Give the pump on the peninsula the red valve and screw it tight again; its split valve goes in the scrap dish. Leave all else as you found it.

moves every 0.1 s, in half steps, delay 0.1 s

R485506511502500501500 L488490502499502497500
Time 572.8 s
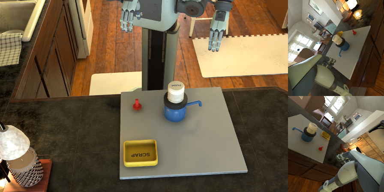C544 R484659516505600495465497407081t513490603i518589604m503590605r489590602e431604590 L561672503501600502532498595081t513510603i518411604m503410605r490410602e516602574

L491490501
L494494500500504494500
L500502496504506489500e582486445
R482506512 L506510491508508486500e592484442
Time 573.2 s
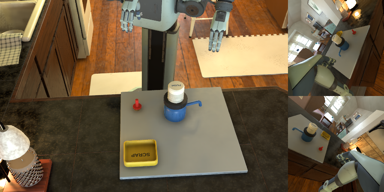C544 R484659516506600495464497407081t513490603i518589604m503590605r489590602e431604590 L562672503503600503533496594081t513510603i518411604m503410605r490410602e516602573

L511514487513512484500e601484437
L520522482516514481500e608488429
L524528477517518479500e614492425
L522526472518520477500e615498423
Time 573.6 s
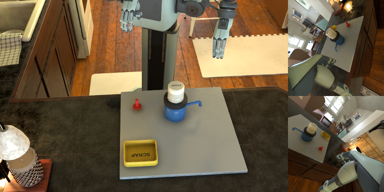C544 R484659516506600495464497407081t513490603i518589604m503590605r489590602e431604590 L567678500516598514539481590081t513510603i518411604m503410605r490410602e521601570

L517522464520522478500e617502422
L510518459520524478500e618508420
L503512454518524481500e618514420
L496504451517524485500e616522419
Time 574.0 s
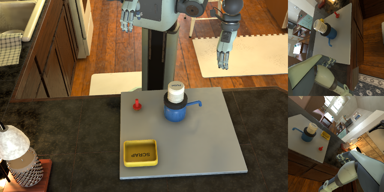C544 R484659516506600495464497407081t513490603i518589604m503590605r489590602e431604590 L573683492535591524549460578081t513510603i518411604m503410605r490410602e531600564

L488498450513522488500e614528420
L478490452511518494500e610534423
L467482459510516502500e605540426
L459476467511512511500e602546429
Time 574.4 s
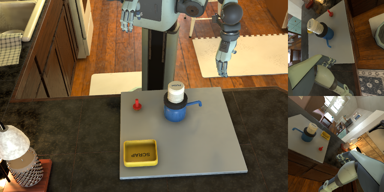C544 R484659516506600495464497407081t513490603i518589604m503590605r489590602e431604590 L572683481545585527557449565081t513510603i518411604m503410605r490410602e544601557

L457468474509510516500e598550433
L455464484507506525500e591552439
L451460493507504531500e583554443
L452456500507502535500e575556446
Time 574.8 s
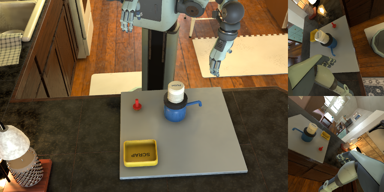C544 R484659516506600495464497407081t513490603i518589604m503590605r489590602e431604590 L564676476535589530567454558081t513510603i518411604m503410605r490410602e557606551

L454454507508500540500e569556450
L458456513506500543500e563556454
L461456517506498543500e555554459
L465460518507498542500e545548464
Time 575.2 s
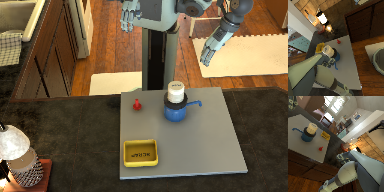C544 R484659516506600495464497407081t513490603i518589604m503590605r489590602e431604590 L555666477508594534579473556081t513510603i518411604m503410605r490410602e569612547

L468464520506498539500e536544469
L466464521503502536500e530540473
L462466519501504530500e520532476
L464474516499504525500e513524479
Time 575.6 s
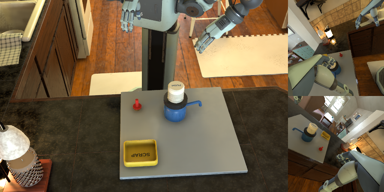C544 R485659516506600495464497407081t513490603i518589604m503590605r489590602e431604590 L551656480484592535583493556081t513510603i518411604m503410605r490410602e577618545

L462480515497506518500
L463486513497506512500
hold
hold
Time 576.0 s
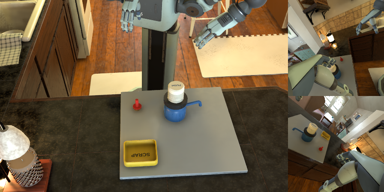C544 R485659516506600495464497407081t513490603i518589604m503590605r489590602e431604590 L551654481476590536582499557081t513510603i518411604m503410605r490410602e580621544

hold
L463492511
hold
R477504508500498500500
R470500501498498495500
R458496492494498489500
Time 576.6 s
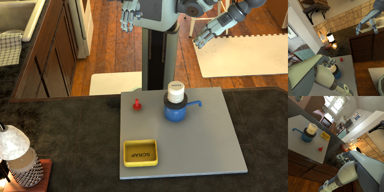C544 R484659515506600494465497406081t513490603i518589604m503590605r489590602e430604590 L550654481476590536583499556081t513510603i518411604m503410605r490410602e580621544

R447492481489500485500e535502484 L463492511
R439488474485500479500e521502485
R434488472481500471500e502508484
R429494472479500466500e488514482
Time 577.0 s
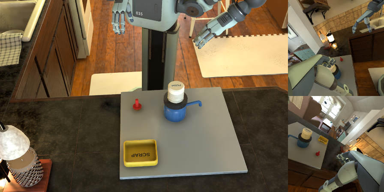C544 R476658509519597486465493406081t513490603i518589604m503590605r489590602e420606592 L550654481476590536582499557081t513510603i518411604m503410605r490410602e580621544

R424496474479502461500e480518481
R424500480480504458500e474520483
R425504487479506455500e474524485
R428506497480506453500e475526488
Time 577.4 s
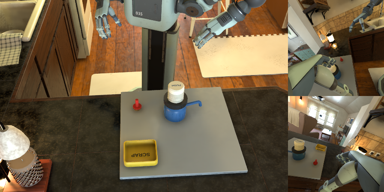C544 R464658504545585472462490408081t513490603i518589604m503590605r489590602e400614597 L550653481476590536583499556081t513510603i518411604m503410605r490410602e580621544

R433506506481508450500e478526491
R435506511483512450500e483522489
R439506517484512453500e491516486
R445504519487512456500e498506484
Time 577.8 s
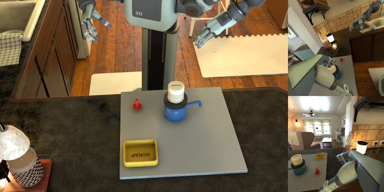C544 R453659504569560458453493412081t513490603i518589604m503590605r489590602e383629606 L550653481476590536583499556081t513510603i518411604m503410605r490410602e580621544

R452502518491512462500
R457500515492510471500
R463498511495508481500
R472498506498506488500
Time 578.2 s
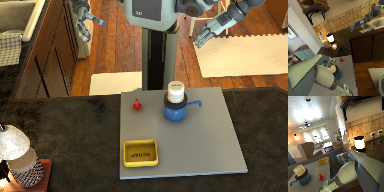C544 R448660507578539451447499416081t513490603i518589604m503590605r489590602e375640614 L550653481476590536583500556081t513510603i518411604m503410605r490410602e580621544

R477498504
hold
hold
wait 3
R477498504
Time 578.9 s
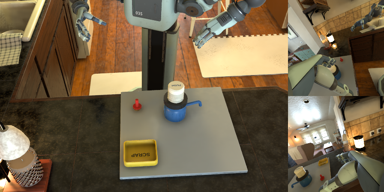C544 R448660508578538450446500416081t513490603i518589604m503590605r489590602e374642615 L550653481476590536583499556081t513510603i518411604m503410605r490410602e580621544

hold
hold
R475498503
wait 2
B504507499
L470496512 B510518498
R482498497 L474500505 B517530497
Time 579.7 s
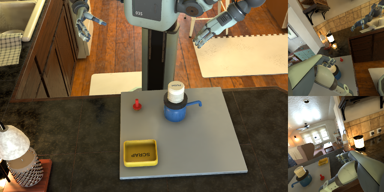C544 R448660508578537450446500416081t513490603i518589604m503590605r489590602e375642615 L550653481476590536583500556081t513510603i518411604m503410605r490410602e581621543

R490502492 B522540496
R496504494502500501500 L483508500 B526547495
R494502498 L481506505499502502500 B528550494
R488500504500500500500 L476500512 B528549494
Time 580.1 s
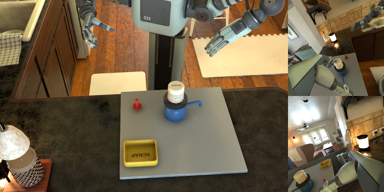C544 R458660494577537449444501417081t513490603i518589604m503590605r489590602e387642602 L560653465476590536584500555081t513510603i518411604m503410605r490410602e592621528

B526545494
B521537496
B515527497
R497506481 L486516486 B509515499
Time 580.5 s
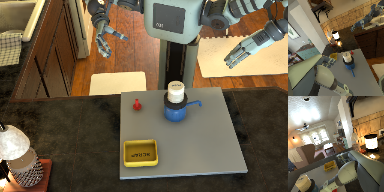C544 R470659480577537447443500418081t513490603i518589604m503590605r489590602e401641586 L571652450477591535585501553081t513510603i518411604m503410605r490410602e604621509

R507508483503498503500 L498522484504498500500
R506508491 L499520491
R496504500 L495512502501498498500
R492500503499500497500 L493508506501498498500
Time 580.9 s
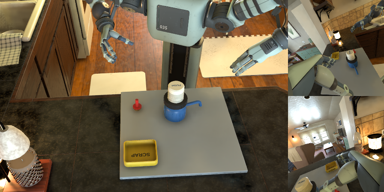C544 R475660474576539448444500417081t513490603i518589604m503590605r489590602e405639579 L575654444477590537585501553081t513510603i518411604m503410605r490410602e605621503

R494502498 L496510500501498498500
L497512492
hold
L496510488e508502507
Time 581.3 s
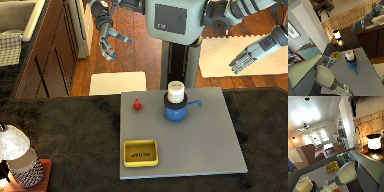C544 R473660476577537447444500417081t513490603i518589604m503590605r489590602e405639578 L574653446477591536584500554081t513510603i518411604m503410605r490410602e604621503

R497504490 Le509500510
L494502500
R491504501t500499500i500501500 L492508499500500500500
Rt500495498i500506497m500503498r500501499 L489508500
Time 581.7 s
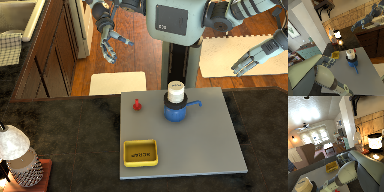C544 R475660474576538448443500418081t513490603i518589604m503590605r489590602e406639578 L576654443477590537584500554081t513510603i518411604m503410605r490410602e603621502

Rt499488493i500514492m500510494r500507496
Rt500483489i500515491m500515491r500514492
R495504496t498485489i500517488m500515490r500516490
Rt501490491i500513489m500512491
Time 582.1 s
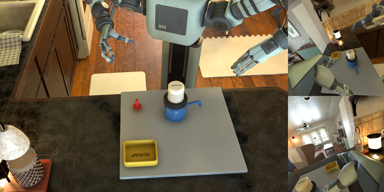C544 R474660475577537447443500418081t512479598i518598600m503598600r489596599e405639578 L575654444477590536584500554081t513510603i518411604m503410605r490410602e603621502

Ri500511491r500508493
Ri500505494r500505495
Ri500501498
Rm500501499 Lt500501500i500499500
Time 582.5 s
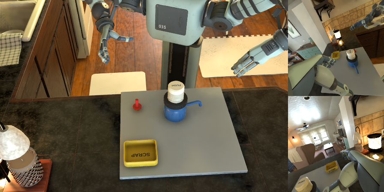C544 R474660474576537448443500418081t513469589i518611590m503610592r489609589e405639578 L576654443477590537584500554081t513510603i518411604m503410605r490410602e603621501

Ri500499500 Lt500505498i500494497m500497498r500499499
Lt498512494i500490495m500490495r500493497
Lt499517489i500483489m500486491r500486492
Lt500516488i500483488m500486490r500484489
